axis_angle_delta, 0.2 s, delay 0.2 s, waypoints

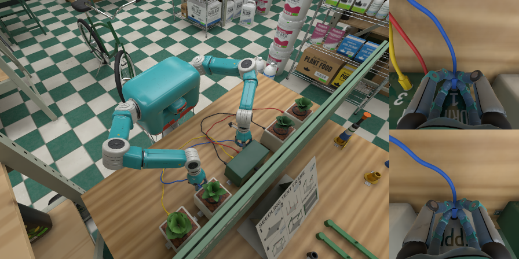R 528 -242 878, 20 -2 -98, 75 65 14, 11, tips 0 -10 122, 11 0 122, 0 15 124, -14 0 124. L 551 91 876, 19 -2 -98, -65 75 -14, 11, tips 0 11 122, 11 0 122, 0 -14 123, -14 0 123. Base. Camera 770 -479 1791, -43 41 -80, 72 69 -3

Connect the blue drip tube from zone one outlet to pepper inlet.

right position: 0.1 0.1 -0.4; rotation: -0.06 -1.00 0.07 9.4; gripper: 1.0; thumb: 0.0 -0.6 0.1; index: 0.6 0.0 0.1; middle: 0.0 0.2 -0.1; ring: -0.3 0.0 -0.1
left position: -0.1 0.1 -0.4; rotation: -0.08 -1.00 -0.04 10.3; gripper: 1.0; thumb: 0.0 0.6 0.1; index: 0.6 0.0 0.1; middle: 0.0 -0.2 0.0; ring: -0.2 0.0 0.0
base: 0.0 0.0 0.0
